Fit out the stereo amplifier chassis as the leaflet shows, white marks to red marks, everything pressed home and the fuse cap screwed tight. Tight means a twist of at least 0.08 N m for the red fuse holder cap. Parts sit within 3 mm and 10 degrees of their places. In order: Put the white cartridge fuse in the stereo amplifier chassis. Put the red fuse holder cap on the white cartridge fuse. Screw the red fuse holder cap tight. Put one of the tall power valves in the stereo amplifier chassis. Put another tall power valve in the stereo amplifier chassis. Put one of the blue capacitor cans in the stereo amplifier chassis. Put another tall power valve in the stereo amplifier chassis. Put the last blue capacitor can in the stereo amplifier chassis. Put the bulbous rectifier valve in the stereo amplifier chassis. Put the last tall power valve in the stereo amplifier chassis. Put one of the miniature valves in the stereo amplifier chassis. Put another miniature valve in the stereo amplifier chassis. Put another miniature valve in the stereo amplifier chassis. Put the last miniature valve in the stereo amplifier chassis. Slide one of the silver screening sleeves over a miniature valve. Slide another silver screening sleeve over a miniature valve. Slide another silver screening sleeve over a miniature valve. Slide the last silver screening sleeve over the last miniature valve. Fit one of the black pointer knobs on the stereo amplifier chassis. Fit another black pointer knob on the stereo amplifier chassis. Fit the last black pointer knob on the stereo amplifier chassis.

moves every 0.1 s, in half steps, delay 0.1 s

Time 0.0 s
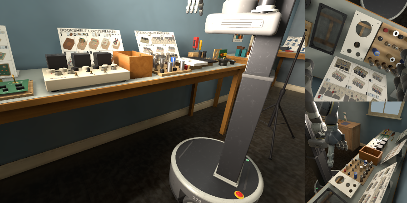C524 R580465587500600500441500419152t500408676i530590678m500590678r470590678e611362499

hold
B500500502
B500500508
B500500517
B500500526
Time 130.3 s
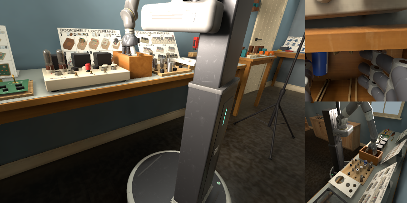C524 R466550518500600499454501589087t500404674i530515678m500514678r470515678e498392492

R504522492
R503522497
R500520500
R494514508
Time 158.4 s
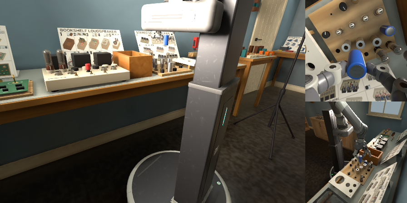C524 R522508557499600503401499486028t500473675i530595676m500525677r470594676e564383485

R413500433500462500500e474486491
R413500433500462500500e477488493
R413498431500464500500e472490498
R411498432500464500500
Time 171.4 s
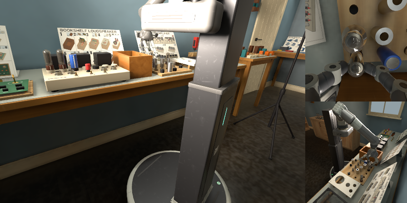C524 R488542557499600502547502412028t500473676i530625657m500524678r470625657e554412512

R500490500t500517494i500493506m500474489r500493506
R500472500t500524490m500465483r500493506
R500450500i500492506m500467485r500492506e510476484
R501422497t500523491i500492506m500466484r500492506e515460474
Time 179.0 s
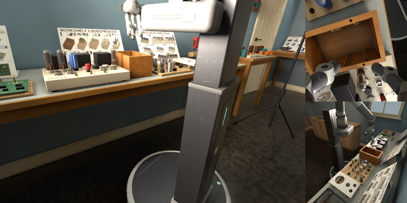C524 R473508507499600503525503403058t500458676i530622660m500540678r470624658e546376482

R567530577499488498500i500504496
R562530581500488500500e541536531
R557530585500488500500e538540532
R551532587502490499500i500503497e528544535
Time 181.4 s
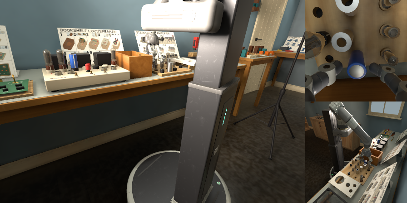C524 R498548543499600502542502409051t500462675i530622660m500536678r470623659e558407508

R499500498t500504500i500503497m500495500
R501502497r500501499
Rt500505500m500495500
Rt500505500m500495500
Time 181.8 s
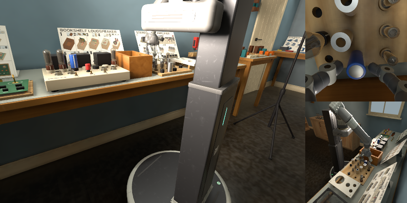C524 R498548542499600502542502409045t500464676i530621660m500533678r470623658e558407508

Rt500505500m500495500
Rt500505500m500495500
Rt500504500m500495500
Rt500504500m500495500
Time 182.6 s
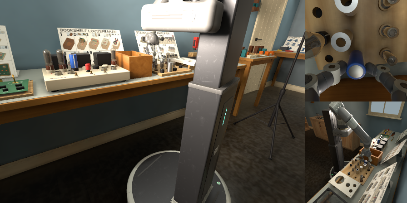C524 R498547542499600502542502409031t500471676i530621660m500526678r470623659e558406508

R500484500t500523491i500494505m500465484r500491507
Rt500523491i500494504m500465484r500491507
R499498498t500523491i500496503r500492506
Ri500496503r500492505
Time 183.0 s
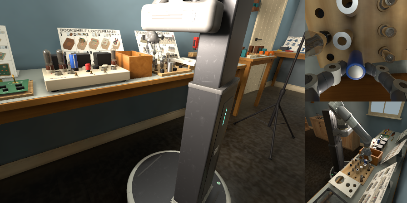C524 R498545542499600502542502409028t500473675i530612667m500524678r470614666e559405507

Ri500494504r500492505
Ri500497502r500492505
R500494500r500492505
R500470500i500499501r500493504
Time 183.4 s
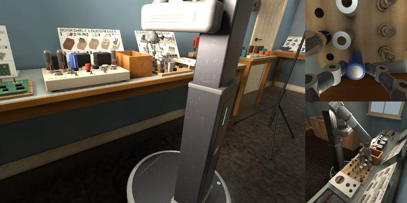C524 R498545542499600502542502409028t500473675i530607671m500524678r470605672e559405507

R502442499
R504416499e516454459
R499398498i500501499r500498501e518448450
R496390493e512444446
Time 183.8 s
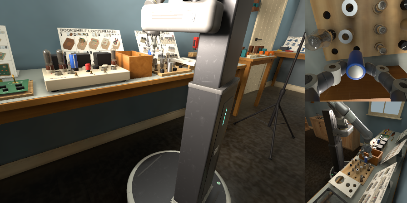C524 R498530542499600502542503409028t500473675i530606671m500524678r470599675e561398501

R487392485498502501500
R467408471498504501500i500497501r500499500
R447426454497508499500i500495503
R429452441499510498500
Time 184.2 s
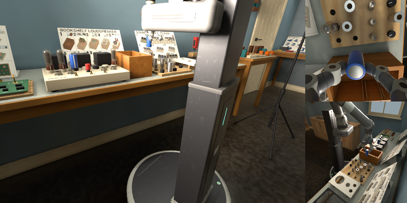C524 R495510538498600502541503409028t500473675i530607671m500524678r470598675e562385489

R418474434500510500500i500494503r500497501
R415486431498510501500i500497502e455486498
R416490428498512501500e454490502
R416492428498512501500i500498501
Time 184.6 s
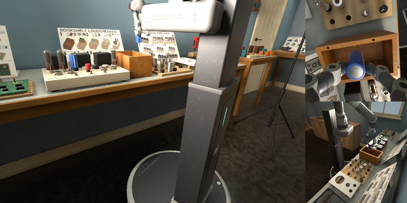C524 R478503524499600502533502406028t500473675i530600674m500524678r470596676e552379485

R416492428499512503500i500500499
R416492428501512502500
R416492428500512500500i500499500
R414492429498510501500i500496502
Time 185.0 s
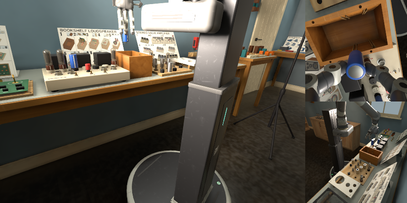C524 R458501506499600502523502403028t500473675i530600674m500524678r470595676e539376484

R415492431499510503500e440506504
R417490430501512502500e438506503
R416492428500512500500
R417504430498510501500
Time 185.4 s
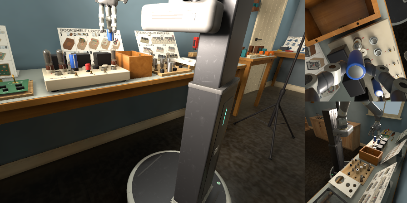C524 R439499490500600502514502401028t500473675i530596676m500524678r470595676e525377485

R420522435499510503500
R438554451501508502500
R457582465501506502500
R477594482
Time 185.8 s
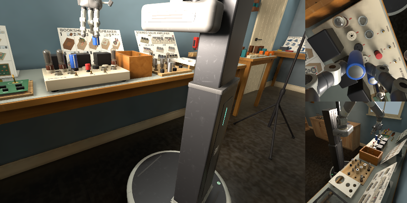C524 R424508477500600502507502400028t500473675i530596676m500524678r470595676e507382486

R493590498e459548530
R501570502
R503550501
R503526501
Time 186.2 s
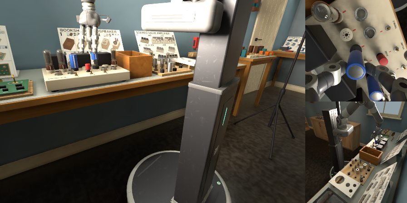C524 R422525476499600502506502400028t500473675i530596676m500524678r470595676e496392491

hold
hold
R501504502500502500500
R499510503500504500500
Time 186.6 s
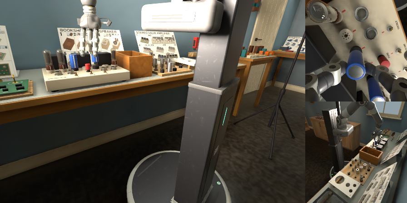C524 R422528476499600502506502400028t500473675i530596676m500524678r470595676e495393492

R498510501
R500510500
R500508500
R501508502
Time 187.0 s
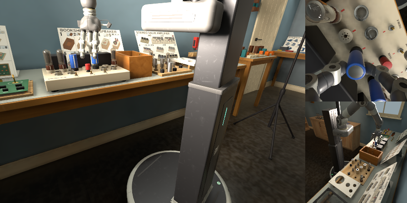C524 R422530476499600502504502400028t500473675i530596676m500524678r470595676e494395492

R501510502
R502512499
R503512501
R503512501500500500500
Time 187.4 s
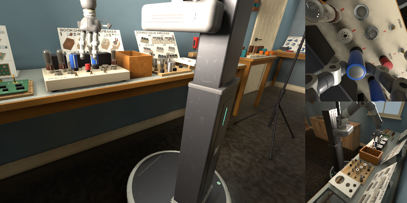C524 R421531476499600502504502400027t500473674i530596676m500524677r470595676e493395492

hold
hold
R503504501
R502498499
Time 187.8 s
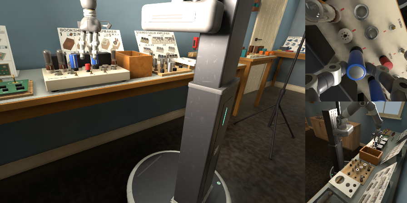C524 R421531476498600502504502400027t500473674i530596676m500524678r470595676e493395492

R500494500
R500494500
R500500500
R500506500
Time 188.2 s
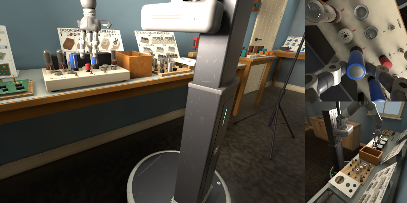C524 R422530476499600502504502400028t500473675i530596676m500524678r470595676e494394492

R500510500
R500512500
R503512501
R503512501
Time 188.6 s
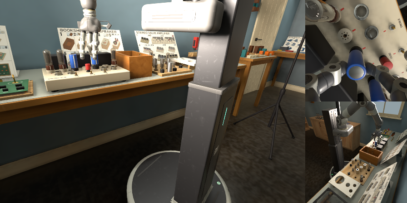C524 R421531476498600502504502400027t500474674i530596676m500524677r470595676e493395492

hold
hold
R503512501500494500500
R503512501499490498500
R503512501499490498500
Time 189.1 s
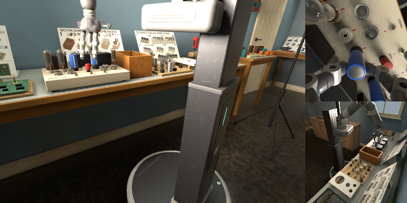C524 R421531476498600502506503400027t500474674i530596676m500524677r470595676e493395492

R503512501500492500500
R503512501500500500500
R503510501500510500500
R503512501498516501500
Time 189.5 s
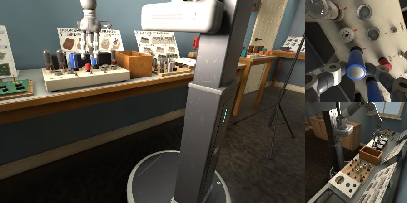C524 R421531476498600503510503401027t500474674i530596676m500524677r470595676e493395492

R503512501497516499500
R503512501499514498500
R502512499500510500500
R502512499500502500500
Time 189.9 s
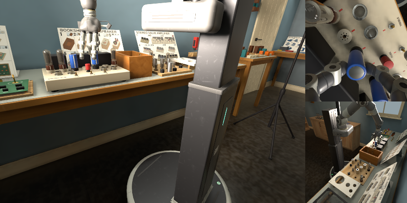C524 R421531476499600502499502400027t500474674i530596676m500524677r470595676e493395492

R503510501499494498500
R501504502500490500500e503510510
R501504502500490500500e503508510
hold
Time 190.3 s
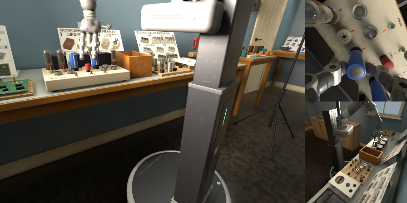C524 R421532476499600502500502400028t500473675i530596676m500524678r470595676e493396493

hold
hold
R501510502
R501516502
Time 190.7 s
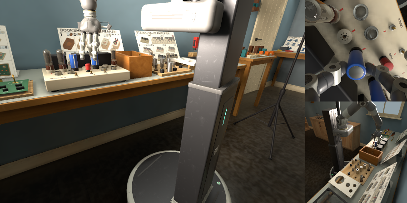C524 R421532476499600502503502400028t500473675i530596676m500524677r470595676e493396493

R503522501
R503528501
hold
hold
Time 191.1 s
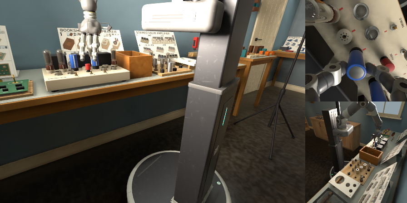C524 R421534476498600502503502400027t500474674i530596676m500524677r470595676e492396493

R502508499
R502502499
R500498500
R500494500
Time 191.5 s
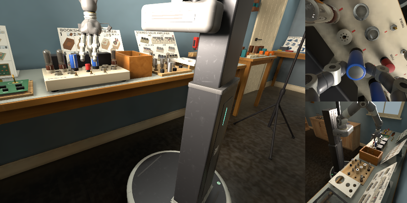C524 R422533476499600502503502400028t500473675i530596676m500524677r470595676e492397493

R500494500
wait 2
R500498500t500512497m500481494
R500500500t500501500m500499500
Rt500499500m500501500
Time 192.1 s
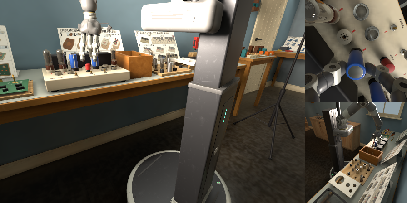C524 R422533476499600502503502400028t500473675i530596676m500524677r470595676e492396493

Rt500498500m500503500
R502500499t500496499m500503499
R502492499t500491500i500508496m500509500r500509496
R502470499t500490500i500517490m500510500r500519490
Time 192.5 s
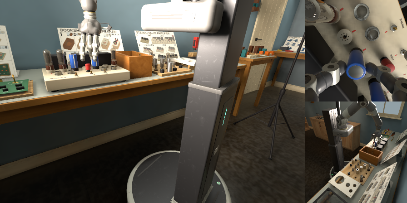C524 R422533476499600502504502400035t500469675i530596676m500528678r470595676e492396493

R502444499t500493501i500522486r500520489
R505418503i500519487m500504500r500515490
R514408512i500513490r500508494e555454482
R538432538500498500500i500508494r500505496
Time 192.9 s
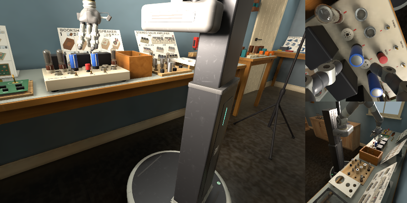C524 R422519477498600502504502400052t500461676i530618662m500537678r470615665e498389490

R559464565499496498500r500505496
R570488580499496498500i500503498r500505496
R572500582499496498500r500505495
R572502580499496498500r500505495
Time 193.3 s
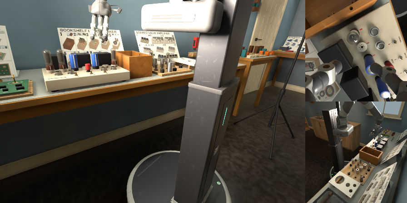C524 R435512491498600502507502400053t500461676i530625657m500537678r470620661e513383489

R574502581500496500500i500501499e566502515
R574502581500496500500r500503497
R574502581499496498500r500503497
R570502580499496498500r500503497
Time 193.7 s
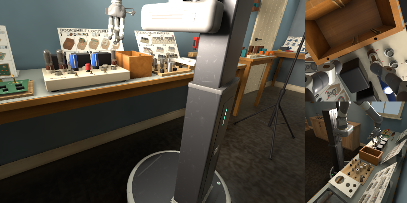C524 R451512509498600502511502401053t500461676i530623658m500537678r470619662e528383492

R572502580500496500500r500503497
R574502581502496499500r500506494
R572502582502496499500e549514509
R570502580500496500500e550518511
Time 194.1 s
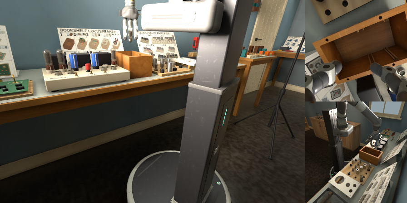C524 R467512527498600502514502401053t500461676i530623658m500537678r470618663e539384494

R572502582500496500500e543518509
R574502581501496497500e538518509
R572502580501496497500e537522511
R572502580
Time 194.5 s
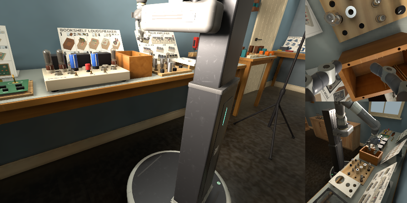C524 R483513545499600501518501402053t500461676i530623658m500537678r470619662e550388496

R572506580500496500500
R562526570
R550550557502498499500
R527560533
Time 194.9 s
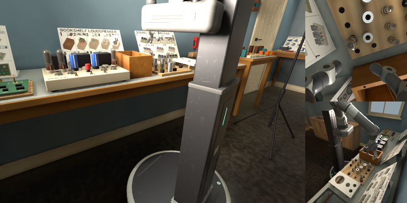C524 R497517562498600501520501402053t500461676i530623658m500537678r470619662e557395500

R507554510
R498530501
hold
hold
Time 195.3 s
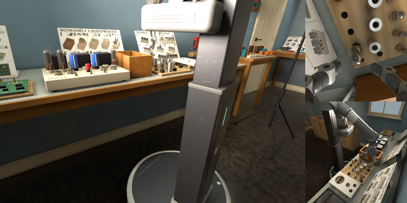C524 R500526565499600501521502402053t500461676i530623658m500537678r470619662e557401505

hold
hold
hold
R497516499t500505500m500495500
R498532501e502522514
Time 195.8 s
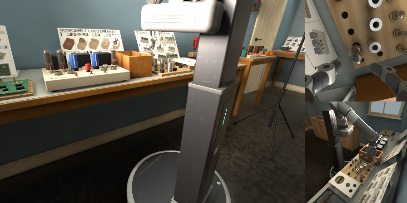C524 R499526565499600502521502402053t500461676i530623658m500537678r470619662e557401505

R498540501t500505500
R500540500t500505500m500496500
R499532498t500505500m500496500
R500520500t500505500m500496500
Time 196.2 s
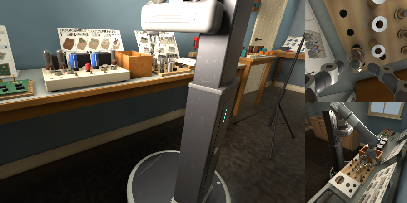C524 R499535565499600501521502402041t500467676i530623658m500531678r470619662e557406508

Rt500505500m500496500
R500502500t500505500m500496500
Rt500505500m500496500
Rt500505500m500496500
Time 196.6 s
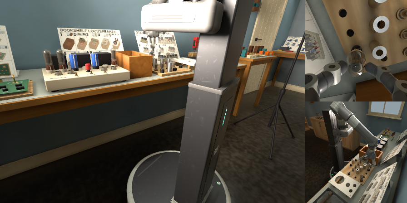C524 R499536565499600502521502402031t500472676i530623658m500527678r470619662e556407509

Rt500505500m500496500
Rt500505500m500496500
R500496500t500504498i500501499m500494498r500505495
R500490500t500512495i500498502m500480492r500502498
R499472498t500520491i500494505m500468485r500499501
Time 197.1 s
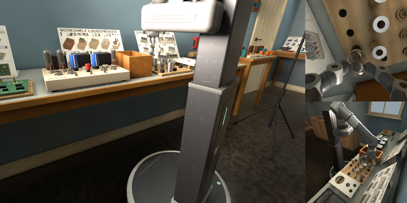C524 R499536565499600502521502402025t500476676i530623658m500525678r470619662e556407509

R499448498t500522491i500491507m500466484r500495504
R499420498i500491507m500466484r500494504
R502400499t500522491i500493505r500494505e509452463
R501392497i500497502r500494504e508450460
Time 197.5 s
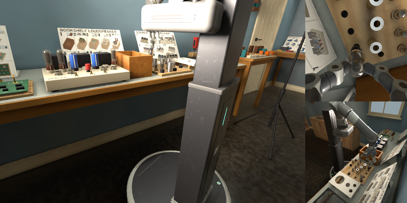C524 R499525565499600502521502402022t500478675i530612668m500523677r470614666e557401504

R501392496r500492505e502450460
R483398487498502501500e492452461
R464412474498504501500e482456464
R439444454499508498500i500502499r500496502e471466474
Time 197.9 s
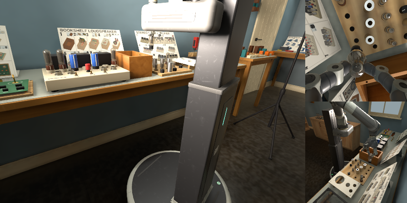C524 R498502563498600502520502402022t500478675i530606672m500523677r470605672e558389495

R420474440499510498500
R412488434498510501500r500496502
R413492433498510501500
R417492430500510500500r500496502
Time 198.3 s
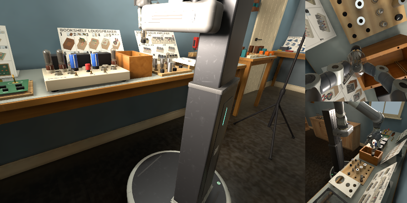C524 R482494551499600502513502401022t500478675i530607671m500523677r470601674e550383490

R415492426500510500500
R415490424501510502500
R419492425498510501500e462490493
R423492424498510501500e460492494
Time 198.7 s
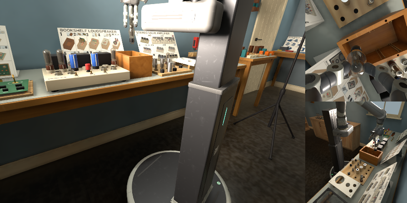C524 R464492535499600502505502400022t500478675i530608671m500523677r470598675e540379487

R424492421498510501500e459492490
R423490418501510502500e456492487
R425490417501510502500
R429492418498510501500
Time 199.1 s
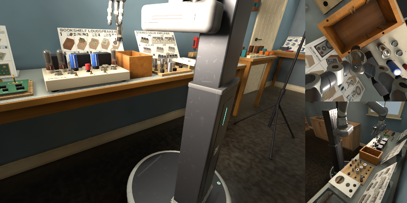C524 R447490517499600502497502400022t500478675i530608671m500523677r470598675e530377485

R431492417498510501500
R433492415500510500500
R434492412500510500500
R435492409499510503500
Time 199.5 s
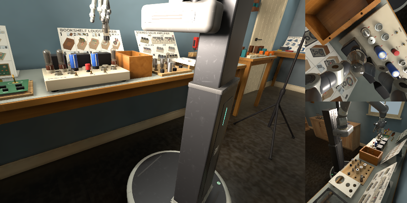C524 R432489498500600502489502401022t500478675i530608671m500523677r470598675e519375481

R436492411499510503500e455504489
R438494411501510502500e451508491
R442504411500508500500e446510488
R457538432498506501500
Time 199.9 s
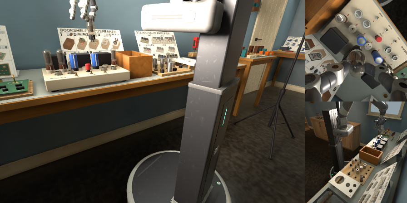C524 R418487478499600502481502402022t500478675i530608671m500523677r470598675e508376478

R473576460499504503500
R487600485
R496604499
R501588502
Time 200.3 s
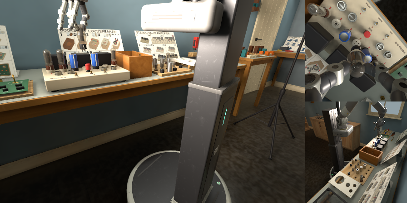C524 R411502468499600502477502403022t500478675i530608671m500523677r470598675e495383480

R503564503
R503532503
hold
R500498500500500500500
